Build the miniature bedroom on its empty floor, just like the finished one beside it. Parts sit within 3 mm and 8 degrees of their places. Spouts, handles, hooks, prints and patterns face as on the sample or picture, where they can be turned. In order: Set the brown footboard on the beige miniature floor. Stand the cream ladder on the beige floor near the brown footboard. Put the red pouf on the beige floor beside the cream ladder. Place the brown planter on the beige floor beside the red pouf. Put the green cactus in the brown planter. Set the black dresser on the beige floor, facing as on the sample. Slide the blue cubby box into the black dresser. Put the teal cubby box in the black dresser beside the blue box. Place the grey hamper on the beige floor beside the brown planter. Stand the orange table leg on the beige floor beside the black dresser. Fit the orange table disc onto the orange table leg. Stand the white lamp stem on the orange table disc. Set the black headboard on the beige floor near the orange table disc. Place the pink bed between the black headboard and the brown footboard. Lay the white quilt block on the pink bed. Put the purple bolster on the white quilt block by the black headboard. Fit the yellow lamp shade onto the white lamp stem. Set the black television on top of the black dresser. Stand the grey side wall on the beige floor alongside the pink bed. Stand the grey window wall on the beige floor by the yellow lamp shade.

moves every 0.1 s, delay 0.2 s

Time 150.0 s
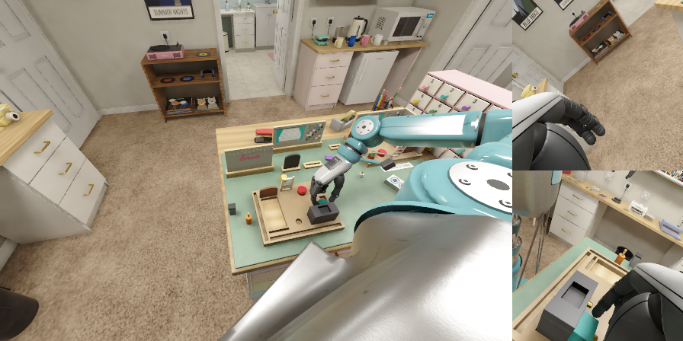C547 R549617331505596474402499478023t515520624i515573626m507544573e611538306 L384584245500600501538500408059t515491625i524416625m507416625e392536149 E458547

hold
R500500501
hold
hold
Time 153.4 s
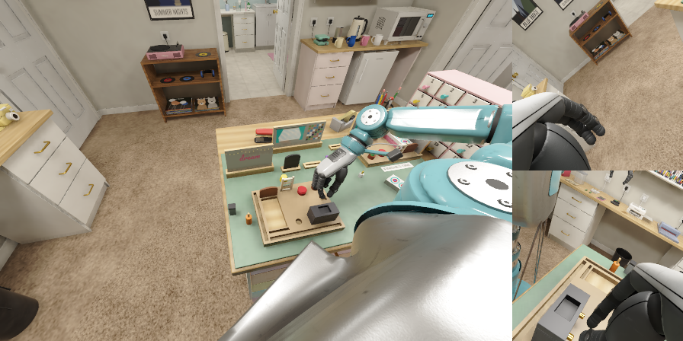C547 R549607330505596474402499478000t515536624i516557625m506544574e613537302 L384584245500600501538500408059t515491625i524416625m507416625e392536149 E458547

hold
hold
hold
R493495500t500496500i500504500
R485491499501500500500t500491500i499509500
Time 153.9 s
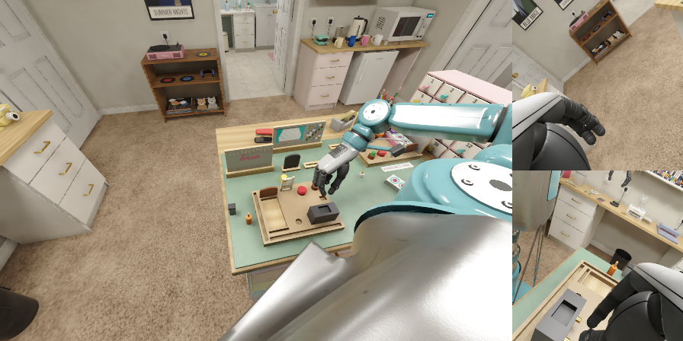C547 R549606330505596473402499478000t515536624i516557625m506544574e613537301 L384584245500600501538500408059t515491625i524416625m507416625e392536149 E458547

R476491498503501500500t500488500i499513500
R468493498504501501500t500490500
R460494497505501501500
R454496497505502501500
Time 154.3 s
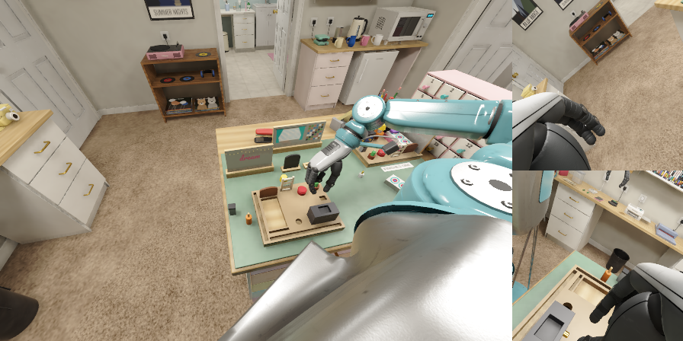C547 R540603330504597477402499479016t515526624i515569625m506544574e612537305 L384584245500600501538500408059t515491625i524416625m507416625e392536149 E458547

R450497497505502501500
R448498497506502502500
R448499496506502502500
R448501496506502501500
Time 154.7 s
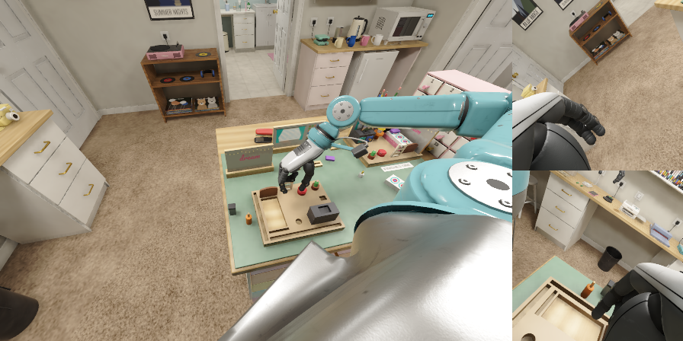C547 R519602329503599485402500481019t515523624i515571625m506544574e604538317 L384584245500600500538500408059t515491625i524416625m507416625e392536149 E458547

R448503496506503501500
R448505497506503501500
R452509497506502501500
R458513497505502501500e460507525
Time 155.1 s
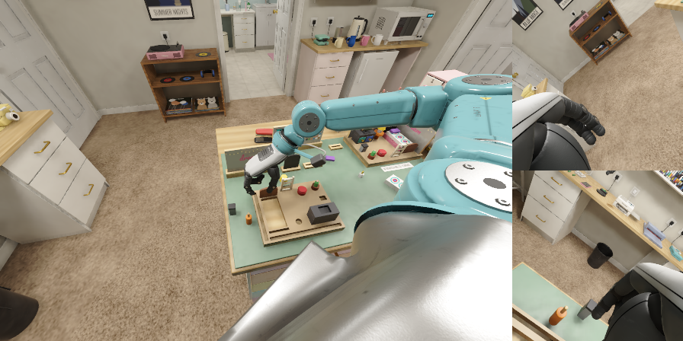C547 R496603327501600493401500484019t515523624i515571625m506544574e589541331 L384584245500600500538500408059t515491625i524416625m507416625e392536149 E458547

R468517498504502501500
R477519499503501501500
R488519499
R495515500
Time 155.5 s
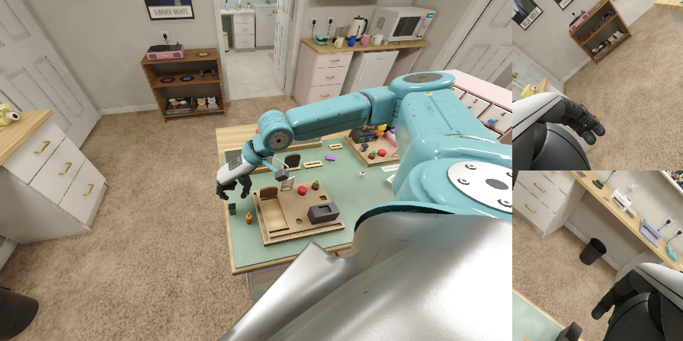C547 R482609326500600499401500486019t515523624i515571625m506544574e575544340 L384583245500600500538500408059t515491625i524416625m507416625e392536149 E458547

R499509500
hold
R501501500
hold
